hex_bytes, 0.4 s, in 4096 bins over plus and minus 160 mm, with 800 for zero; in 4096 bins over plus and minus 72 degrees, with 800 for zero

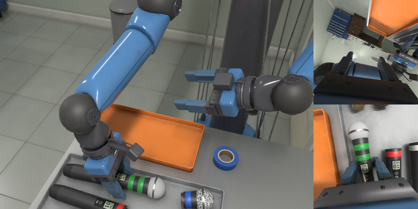R -80 621 374, 28 96 -7, -24 0 -97, 50. L 67 465 518, -86 31 40, -34 25 -91, 70. Camera 645, 0 70 71, 100 0 0

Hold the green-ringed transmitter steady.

803801802800800800DCD800800800800800800416
